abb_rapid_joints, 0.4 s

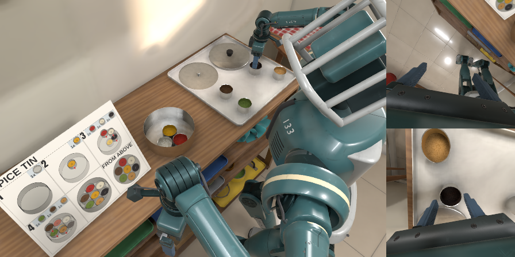R joints 76 100 -95 99 -91 72 -3, 298 -568 70, -1 -1 -100, -2 100 -1, 62. L joints 15 114 11 125 -56 97 -144, 285 350 332, 0 0 -100, 0 -100 0, 110. Torso joints 389. Base. Camera 172 582 1006, 22 -58 -79, -93 -36 0
T_ROB_R: MoveAbsJ [76.4,100.2,-94.6,98.7,-91.1,72.3,-2.7], vmax, fine, tool0;
T_ROB_R: g_MoveTo 61.8;
T_ROB_L: MoveAbsJ [15.0,113.9,10.5,124.9,-55.8,96.7,-144.0], vmax, fine, tool0;
T_ROB_L: g_MoveTo 110.0;
Set_torso [389.3];
Set_base [0.0,0.0,0.0];

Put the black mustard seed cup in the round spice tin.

T_ROB_R: MoveAbsJ [74.8,99.5,-96.3,98.1,-91.2,69.0,-2.7], vmax, fine, tool0;
T_ROB_R: g_MoveTo 75.8;
T_ROB_L: MoveAbsJ [14.9,113.9,10.5,124.9,-55.8,96.7,-144.0], vmax, fine, tool0;
Set_base [-0.1,-0.2,0.0];
